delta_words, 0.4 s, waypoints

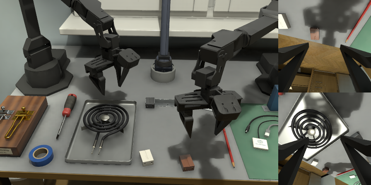R -85 452 681, 6 99 -8, 68 2 73, 66. L 161 452 478, 1 99 -15, 99 1 15, 66. Camera 559, 0 57 82, 100 0 0

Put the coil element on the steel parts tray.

R left 3 up 8 away 2 tipaway 0 close 1 L right 0 tipaway 0 close 1
